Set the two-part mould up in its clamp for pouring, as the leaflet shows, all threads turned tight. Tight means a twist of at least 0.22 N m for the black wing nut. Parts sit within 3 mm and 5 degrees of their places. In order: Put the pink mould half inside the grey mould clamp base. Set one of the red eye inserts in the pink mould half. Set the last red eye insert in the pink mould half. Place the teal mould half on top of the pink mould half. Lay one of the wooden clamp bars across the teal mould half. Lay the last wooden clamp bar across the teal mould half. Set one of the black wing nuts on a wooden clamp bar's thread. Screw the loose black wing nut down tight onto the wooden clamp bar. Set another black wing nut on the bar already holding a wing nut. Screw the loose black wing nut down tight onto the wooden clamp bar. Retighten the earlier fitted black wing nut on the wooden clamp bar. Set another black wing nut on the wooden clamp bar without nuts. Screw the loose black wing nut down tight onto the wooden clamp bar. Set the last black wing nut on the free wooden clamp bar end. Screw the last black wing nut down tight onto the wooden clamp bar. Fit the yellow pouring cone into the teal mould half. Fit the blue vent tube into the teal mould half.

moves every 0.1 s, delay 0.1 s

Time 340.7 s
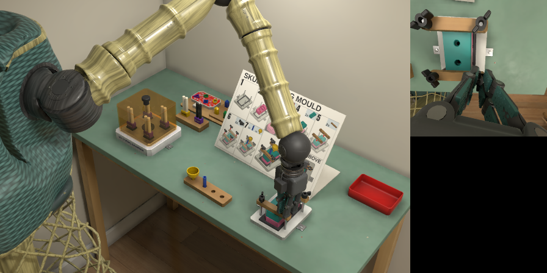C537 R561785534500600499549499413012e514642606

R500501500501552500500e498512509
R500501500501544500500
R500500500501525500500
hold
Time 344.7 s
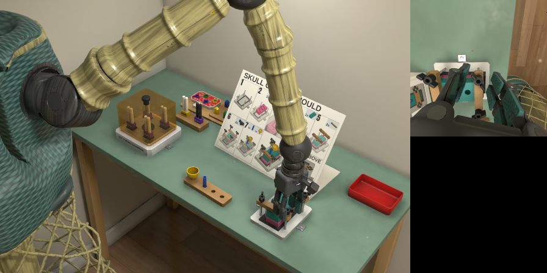C537 R561785534499600500422499437046e522613534

R500499500500444499460
R499499501499460500460
R499499500499483500460
R499499500500497500470
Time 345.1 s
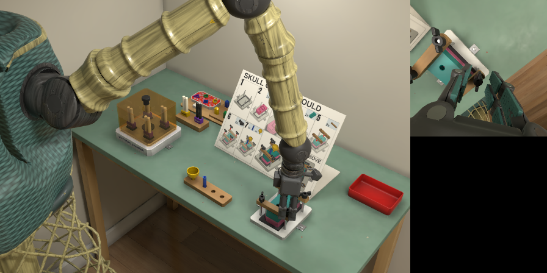C537 R561786534500600500487500401029e522614525

hold
hold
hold
hold
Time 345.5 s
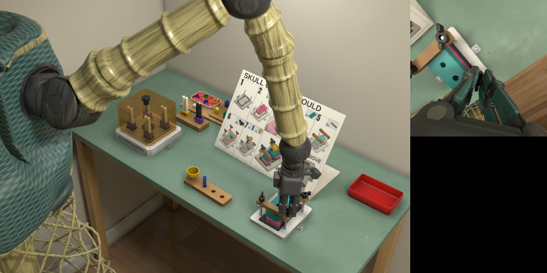C537 R561785534500600500490500400013e522614525

R499499499500524500500
R499499499500548500500
R499499500500558500500
R499499500500559500500
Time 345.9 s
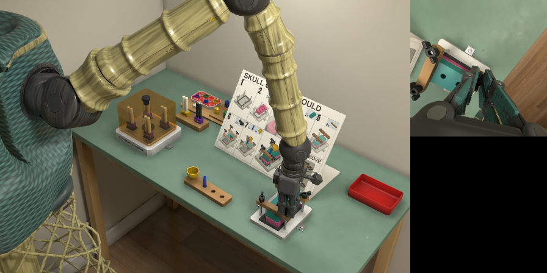C537 R561786534500600500449500414013e522613528

R499499500500559500500e500500528
R499499499500559500500
R499499499500559500500
R499499499500559501500e499503529
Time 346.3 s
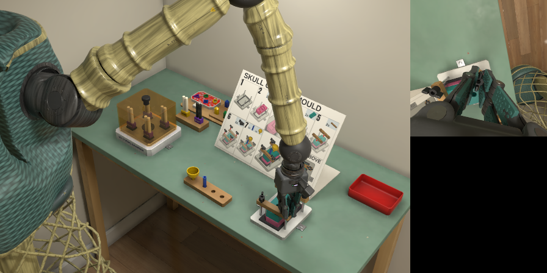C537 R561786534500600500401500483013e522613539

R499499500500559501500
R499499500500559500500e498505533
R499499500500559500500
R499499500500559500500e497508538
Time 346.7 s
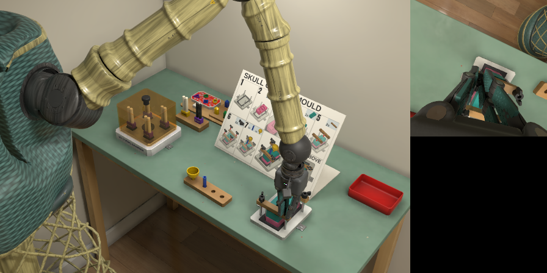C537 R561786534500600500423500564013e522615550

R499499500500558500500
R499499500501558501500e496513543
R500499500501558501500
R500499500500558500500
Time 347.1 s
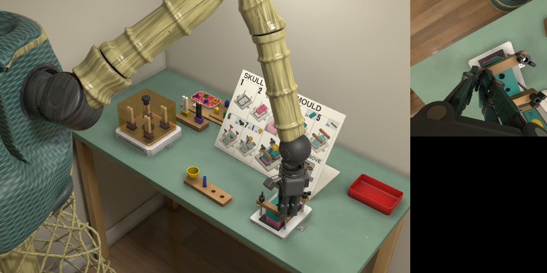C537 R561786534500600501499499600013e521619566

R499499500500558500500e494519544
R500499500500557501500
R500499500500556501500
R500499500500556500500e494520533
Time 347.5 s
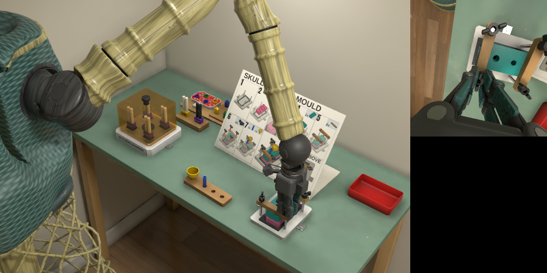C537 R561785534500600501575500566013e519627584

R500499500500555500500
R500499500500553501500
R500499500500552500500e495517522
R500499500500552500500
